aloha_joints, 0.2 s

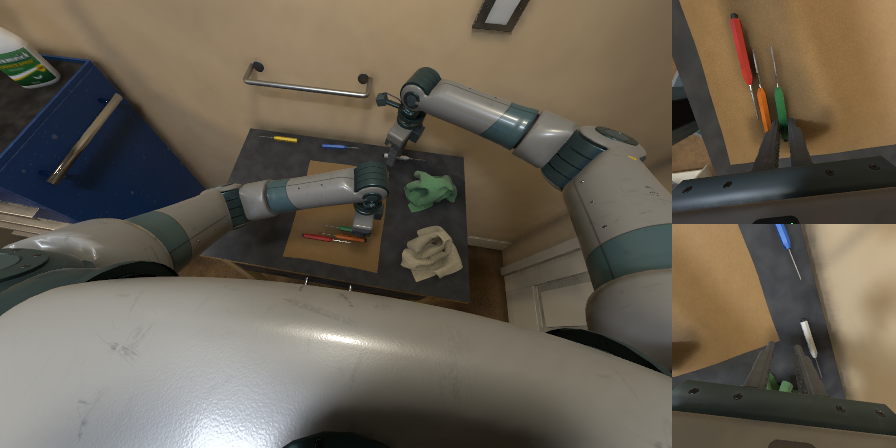R joints 67 23 -83 84 65 -82 0, 662 -97 831, 8 2 -100, 87 -48 6, 33. L joints 39 13 -72 111 43 -107 171, 415 -18 776, 0 0 -100, 100 -3 0, 14. Torso joints 769. Base. Camera 115 8 1471, 41 6 -91, 15 -99 0
[0.680, 0.224, -1.261, 1.932, 0.746, -1.871, 2.976, 0.11, 1.168, 0.405, -1.447, 1.474, 1.140, -1.438, -0.004, 0.26, 0.769, 0.000, 0.000, 0.000]

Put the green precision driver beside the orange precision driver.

[0.680, 0.224, -1.261, 1.932, 0.747, -1.871, 2.976, 0.07, 1.195, 0.378, -1.487, 1.401, 1.153, -1.403, -0.236, 0.26, 0.769, 0.000, 0.000, 0.000]
